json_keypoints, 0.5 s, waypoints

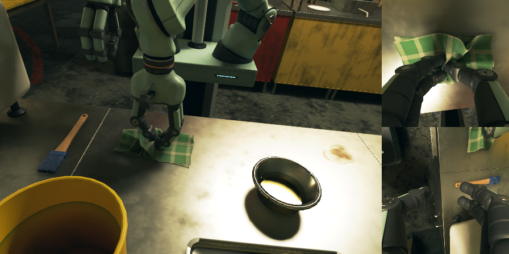R 518 -238 953, 25 -2 -97, 96 -10 25, 51, tips 0 -38 177, 15 36 178, -15 36 178. L 679 -72 823, 0 0 -100, -12 -99 0, 0, tips 0 10 177, 15 -7 178, -15 -7 178. Camera 1142 -2 1210, -80 1 -60, -5 99 9
{"right": {"points": [488.8, -235.0, 1069.2, 484.1, -234.4, 944.2, 552.3, -241.2, 961.7], "thumb": [0.0, -37.6, 176.9], "index": [15.2, 35.8, 178.0], "middle": [-15.2, 35.6, 178.0]}, "left": {"points": [678.8, -72.0, 943.4, 677.6, -82.2, 823.4, 679.9, -62.4, 823.3], "thumb": [0.0, 9.8, 176.7], "index": [15.2, -7.2, 178.4], "middle": [-15.2, -7.3, 178.3]}}

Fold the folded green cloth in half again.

{"right": {"points": [489.8, -234.8, 1069.1, 484.9, -234.1, 944.1, 553.5, -241.0, 961.6], "thumb": [0.0, -38.2, 176.6], "index": [15.2, 35.8, 177.9], "middle": [-15.2, 35.9, 177.8]}, "left": {"points": [678.2, -69.1, 960.7, 676.4, -82.5, 841.1, 678.7, -62.7, 840.5], "thumb": [0.0, -4.3, 171.0], "index": [15.2, 3.0, 173.7], "middle": [-15.2, 2.7, 173.7]}}
